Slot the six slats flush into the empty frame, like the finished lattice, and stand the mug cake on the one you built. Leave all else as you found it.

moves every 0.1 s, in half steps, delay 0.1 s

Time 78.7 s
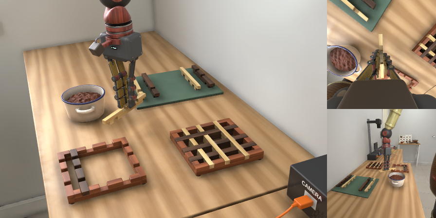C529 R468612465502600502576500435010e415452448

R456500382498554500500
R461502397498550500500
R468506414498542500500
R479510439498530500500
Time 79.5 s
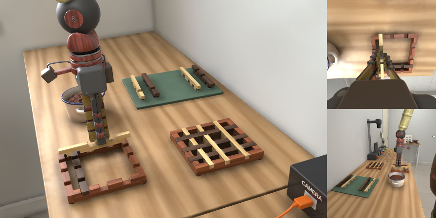C529 R457616434502600501535500406010e414451432

R496498501500500498500
hold
hold
hold
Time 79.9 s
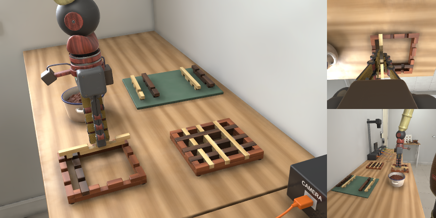C529 R457617434503600501534500406010e414451432

hold
R498498502
R499498504
hold
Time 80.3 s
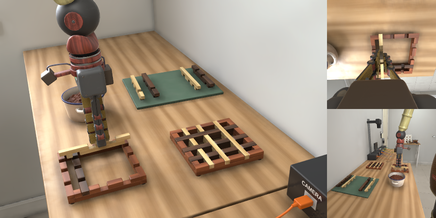C529 R457617434503600501535500406010e414451432

R496496501
hold
hold
hold
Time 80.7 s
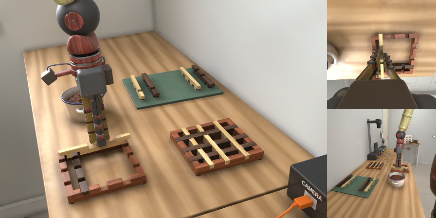C529 R457617434503600501535500406010e414451432

hold
hold
R496496499502500500500
R495498495502500502500
R495502495
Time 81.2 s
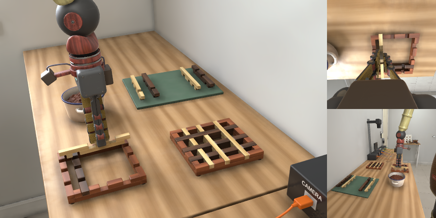C529 R456617434502600502535501406010e414451432

R496506499
R496510501
R498510500502498498500
R498508500
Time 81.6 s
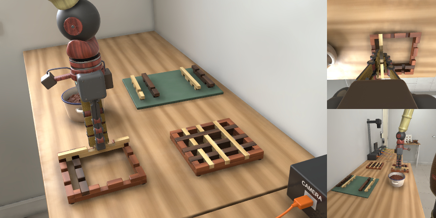C529 R456619434502600502535501406010e415453431

R496506499
R494504499
R494502499
R496502501
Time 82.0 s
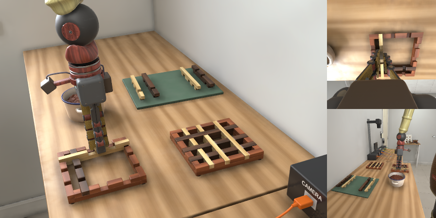C529 R456621434503600503535502406010e416454431

R498504500498500502500
R498504500
R500504500499500504500
R500502500
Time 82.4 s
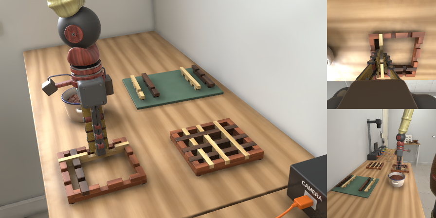C529 R456623434500600502535502406010e418456431

R500502502498500502500
hold
hold
R496496501
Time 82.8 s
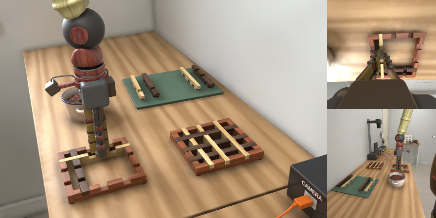C529 R456623434499600501535501406010e419456432

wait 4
R496496499
hold
hold
hold
R498498500500500500510
R498498500500500500505
hold
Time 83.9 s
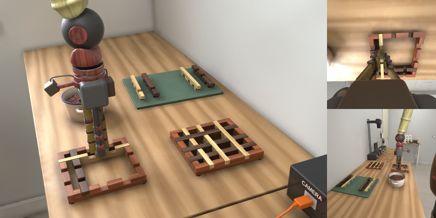C529 R456623434499600501535502406010e418456432

hold
hold
hold
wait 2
R496484501
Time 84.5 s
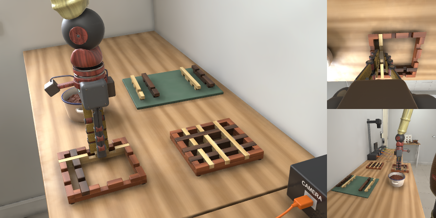C529 R456623433499600501535502406015e418456432

R498472502
R504460513500496500500
R514456530500488500508
R535460559498476498500
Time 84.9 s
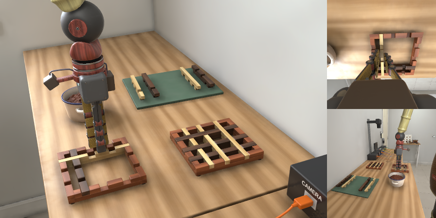C529 R457617435499600501537501407015e415452434

R552472586498466498500
R564484604498458498500
R565494608498456498500
R565496608500456498500
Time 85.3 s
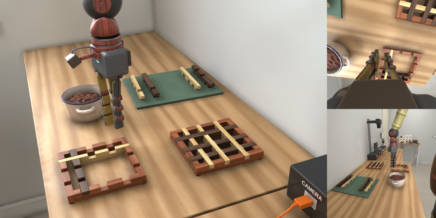C529 R469613454500600499560499420020e417454446

R565496608499456496500
R567494608499454496500
R565496608499454496500
R567498608501456496500
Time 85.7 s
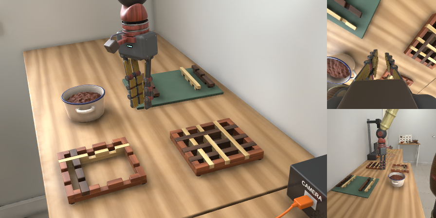C529 R483613477502600497583497444023e422460459

R567498608501456496500
R567496608501456496500
R567496608501456496500
R566496606501456496500
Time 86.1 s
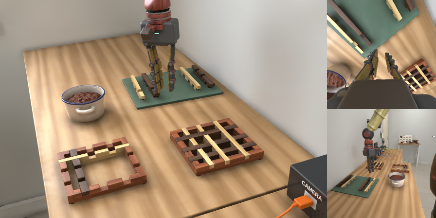C529 R498613500505600498596495473023e427470471

R566496606501454496500
R564496606503456495500
R563498602503458495500
R557502591503462495500
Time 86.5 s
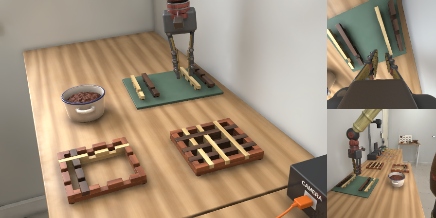C529 R512613523507600500600493505023e432485481

R546504575501468496500
R534506553501476496500
R523506534504484497500
R511506514504492497500
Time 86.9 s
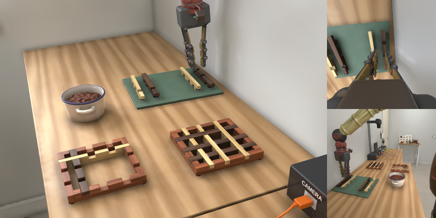C529 R521614538508600501596492527023e435498487

R505504503
R500502498
hold
hold
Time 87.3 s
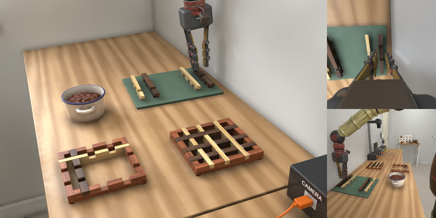C529 R522616540509600503595490529023e435499488

hold
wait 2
R499494494
R499494492
hold
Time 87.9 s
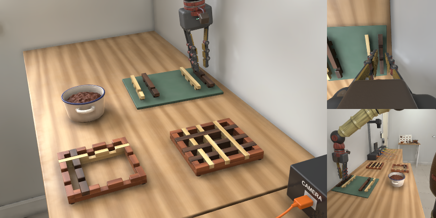C529 R522616539509600503595490529023e435499487

hold
hold
R500508498
R499520496
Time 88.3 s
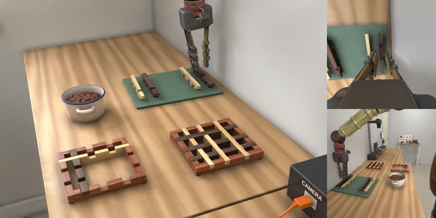C529 R523616539509600503595490529023e436499487

R497524496
R497518496500500500486
R497510496
hold
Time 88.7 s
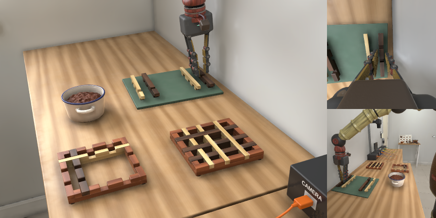C529 R522622539509600502595491529023e436503488

R500496498
hold
hold
hold
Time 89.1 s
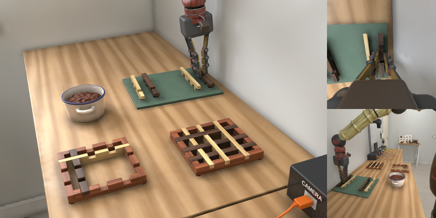C529 R523622539509600503595491529014e436503488

R498488498
R498480498
R498466498500500500490
R495458493500502500500
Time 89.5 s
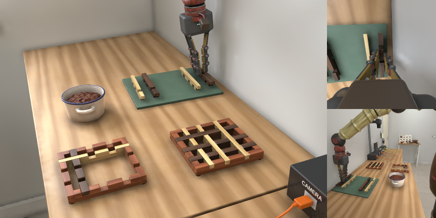C529 R523618539509600503595490529014e436501487

R485460472500516500500
R470468447500536500500
R457478418500556502500
R447484398500570502500
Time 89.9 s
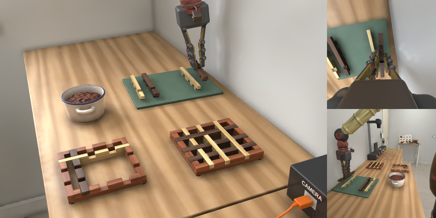C529 R517612530510600501599490505014e433487483

R441492389500578502500
R439496389500580500500
R441498389500580500500
R439500389500580502500
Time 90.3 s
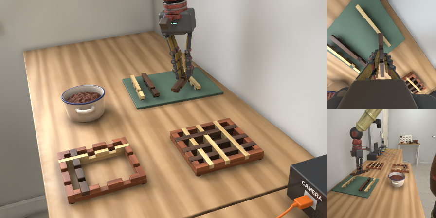C529 R505612507510600497586490450014e428472473

R441498389498580502500
R439498389498580502500
R439496389500580500500
R439498389500580500500
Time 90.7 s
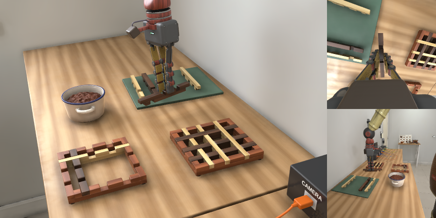C529 R492612483506600493544491411014e423463462

R439496389498580500500
R439498391498582500500
R439498391498580500500
R439498391498580500500
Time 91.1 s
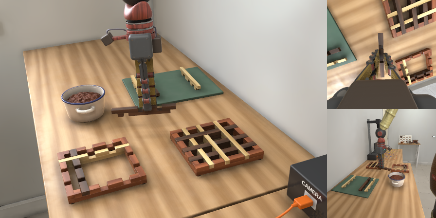C529 R480612460502600491486492401014e419457450

R439496391498580500500
R439498391498580500500
R440498393498580500500
R440500397498578500500
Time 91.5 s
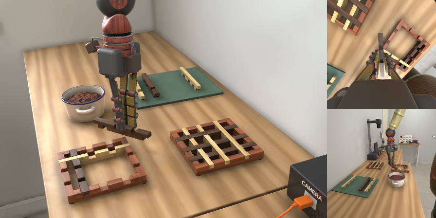C529 R467612437497600492434492425014e416453437

R447500408498568500500
R455504423498558500500
R468508445498542500500
R479514463498526500500
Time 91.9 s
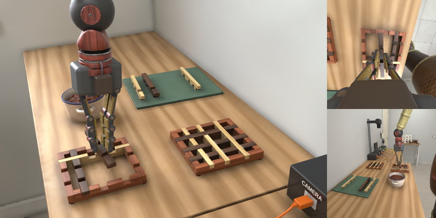C529 R458614420493600494409492460014e413452427

R491512483498512500500
R495508497500504500500
hold
hold
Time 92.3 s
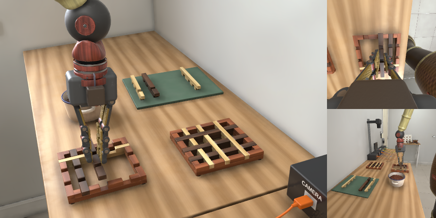C529 R457616418493600494407491465014e414454425

hold
hold
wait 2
R498498502
R499498504
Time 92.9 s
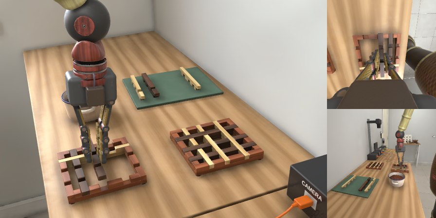C529 R457616418493600495407491465014e414454425

hold
hold
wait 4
R496502501
R494508501
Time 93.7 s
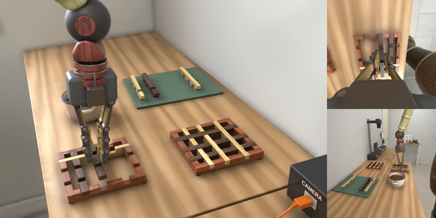C529 R457616418493600495407491465014e415454425

R494512501500502498500
R498510500
R498508502500500498500
R496506503
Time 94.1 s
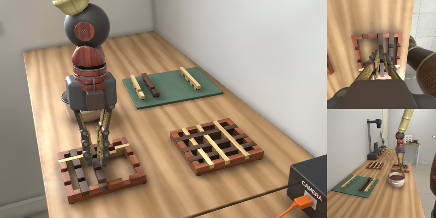C529 R457619419494600494406492466014e416456426

R496504503
R496502503
R496502501
R496502501
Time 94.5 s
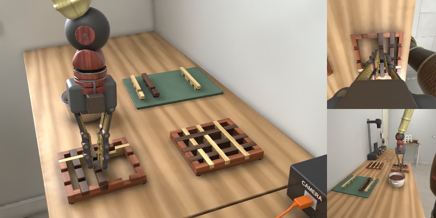C529 R456621419494600494406492466014e416457426

R498504498502500502500
R500504498504500501500
R498504498504500501500
R498502500
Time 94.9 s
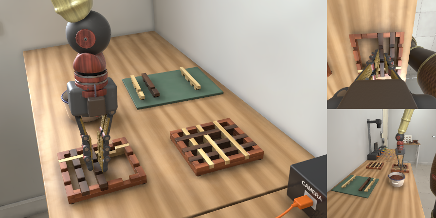C529 R457622419493600496406492465014e418458424

R498498500502500500500
hold
hold
R496498501500500500510
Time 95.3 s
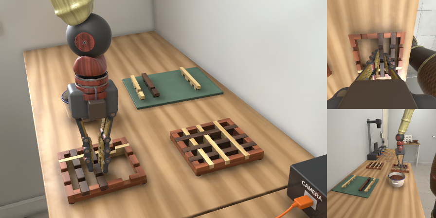C529 R457623419493600497407492465014e418458424

R496498501500500500506
hold
hold
hold
R498496500
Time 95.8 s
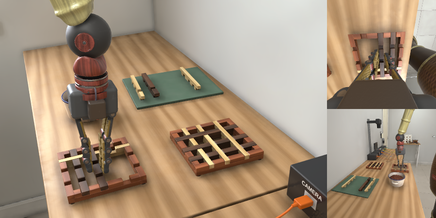C529 R456623419493600498407492465020e418459424

hold
hold
R498484500
R496472503
R499462516
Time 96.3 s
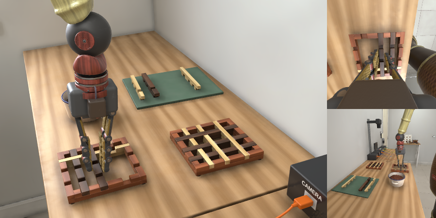C529 R457620419493600497407492465020e416457424

R503462536
R511466571500502498500
R517476603500504498500
R518486621502504498500
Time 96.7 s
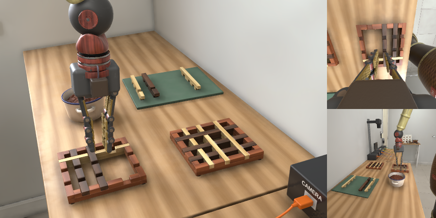C529 R459614432494600497406493467020e414453433

R521492624502504498500
R519496625504504497500
R519498627504504497500
R519498627503504495500
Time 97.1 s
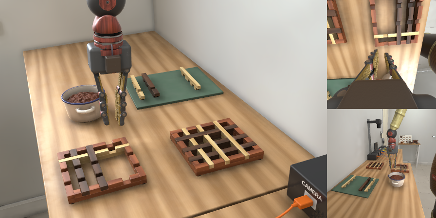C529 R464613459495600498405495469020e414454448

R519496627
R521496626504502497500
R521498626504504497500
R521498626503504495500
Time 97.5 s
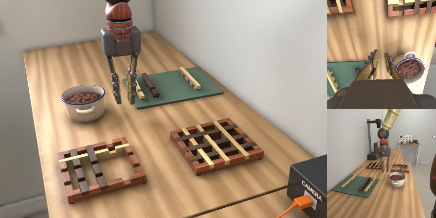C529 R468613486497600498404497471020e415458462

R520498622503504495500
R518502607
R514504587504502497500
R510506563504502497500
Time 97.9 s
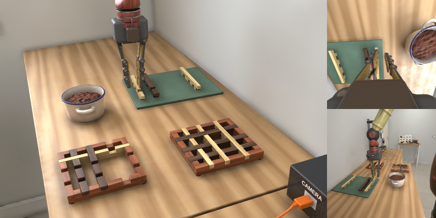C529 R472614509499600499404499473020e415463474

R508508541
R506508519
R501508504
hold
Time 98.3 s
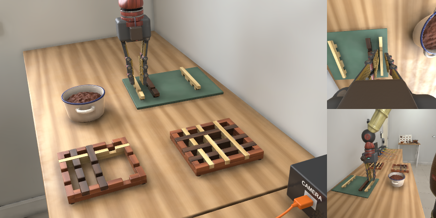C529 R473616515500600500404500474020e416466478

hold
hold
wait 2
R501498496
R501496494
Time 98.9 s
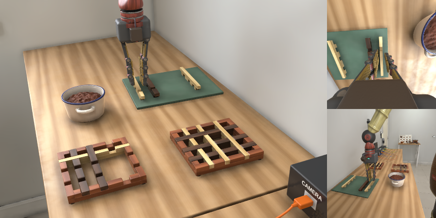C529 R473617515500600500404500474020e416467478

hold
R499496496
hold
R500500498
R501508496500502500500
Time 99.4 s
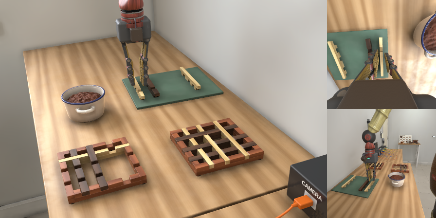C529 R473617514500600500404500474020e416467477

R501516494
R501520496
R500518498502500498487
R498510498
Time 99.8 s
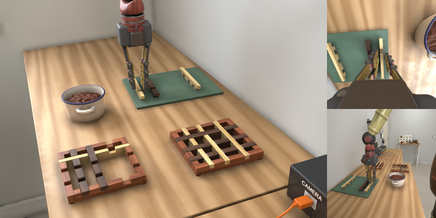C529 R474621514500600500403500475020e418470478

R497502496
R499498496500500500500
hold
hold
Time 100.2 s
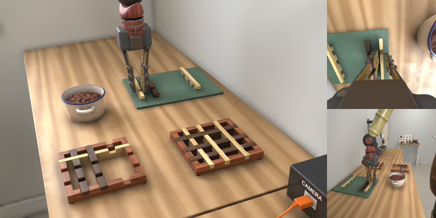C529 R474622514501600500403501474015e418470478

hold
hold
hold
hold
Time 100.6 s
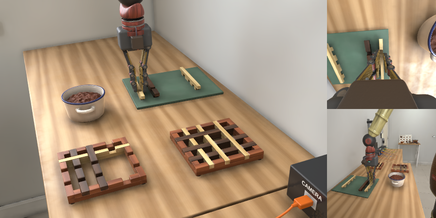C529 R474622514501600500403501475010e418470478

R498488498
R500478498
R500466498
R499458496
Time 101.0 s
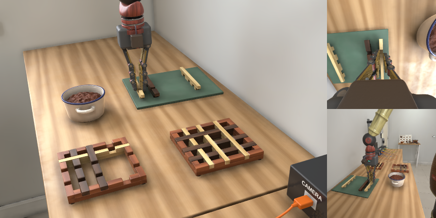C529 R474619514501600500403501474010e417467477

R498446488500494500500
R495436472500486500500
R490440437498468502500
R487452405498450502500
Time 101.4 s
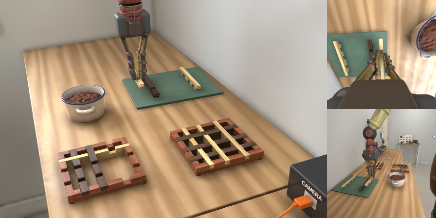C529 R473608510501600500405501467010e412458472

R485470383498438500500
R483484375498434500500
R482496371498432500500
R482500371498432500500
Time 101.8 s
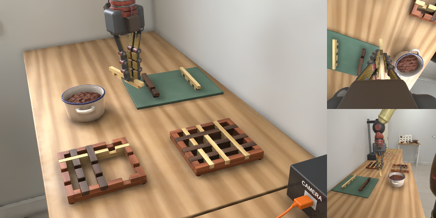C529 R470603486501600500429501429010e410450458

R483500373498430498500
R483498373498430498500
R483498373498430498500
R483502373498432498500
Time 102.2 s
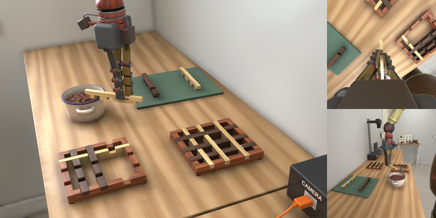C529 R467603459502600501473502404010e408447444

R481510375496432499500
R482518381496436499500
R486530401498446498500
R488542425498458500500
